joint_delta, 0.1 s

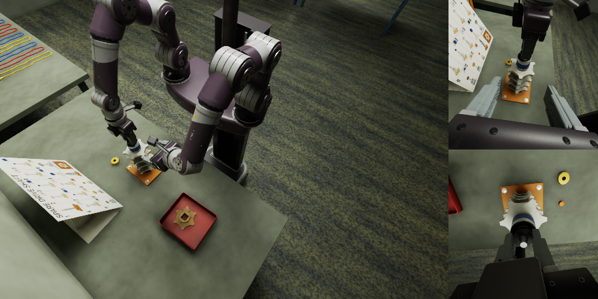R joints -4 12 34 106 1 29 0, 389 -164 265, -1 0 -100, 7 -100 0, 30. L joints -1 -1 66 81 -112 -62 -140, 395 0 334, -2 -82 -57, -100 2 0, 72. Torso joints 804. Base. Camera 585 408 1001, -45 -27 -85, -57 82 4

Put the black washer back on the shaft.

R501510509498500482499470
